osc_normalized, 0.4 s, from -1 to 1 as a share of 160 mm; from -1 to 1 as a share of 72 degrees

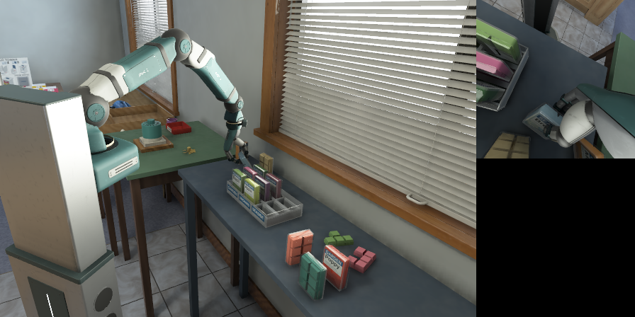R 632 -212 79, 35 -53 -77, -38 67 -63, 19, tips 16 32 123, 21 65 124, 4 67 124. Base. Camera -582 -727 643, 84 37 -39, 41 -91 2

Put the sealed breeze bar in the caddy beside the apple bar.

[-0.168, -0.126, 0.423, 0.003, -0.034, -0.204, 0.91, 0.000, 0.000, 0.000, 0.000, 0.000, 0.000, 0.000, 0.000, 0.000, 0.000, 0.000, 0.000]
